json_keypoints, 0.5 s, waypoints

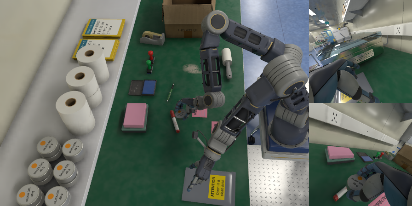R 664 23 100, 42 22 -88, 60 -79 9, 49, tips 13 9 104, 18 67 106, 3 73 106, -11 67 102. L 592 410 202, 56 7 -83, -3 -99 -10, 61, tips 13 10 103, 13 -89 104, 5 -37 63, -9 -33 56. Camera 527 1019 1370, 16 -63 -76, -99 -13 -10
{"right": {"points": [613.8, -3.1, 206.1, 643.0, 50.6, 97.3, 684.6, -3.8, 103.2], "thumb": [13.3, 8.7, 104.5], "index": [17.7, 67.3, 105.7], "middle": [2.7, 72.7, 105.7], "ring": [-10.6, 67.1, 102.2]}, "left": {"points": [524.9, 402.1, 301.7, 590.9, 370.2, 198.5, 592.9, 450.3, 206.4], "thumb": [12.7, 10.5, 102.9], "index": [12.6, -88.7, 103.6], "middle": [5.1, -36.5, 62.8], "ring": [-8.6, -33.5, 55.7]}}

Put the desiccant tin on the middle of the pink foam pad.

{"right": {"points": [732.8, -10.6, 206.5, 769.6, 35.8, 98.6, 799.9, -9.9, 103.3], "thumb": [12.2, 15.0, 104.0], "index": [17.8, 66.9, 105.0], "middle": [3.9, 67.3, 104.3], "ring": [-10.3, 64.9, 101.9]}, "left": {"points": [525.1, 402.8, 301.6, 590.6, 370.3, 198.3, 593.5, 450.0, 206.2], "thumb": [13.2, 10.5, 102.8], "index": [13.2, -89.1, 103.7], "middle": [4.9, -36.4, 63.1], "ring": [-8.6, -33.7, 56.0]}}
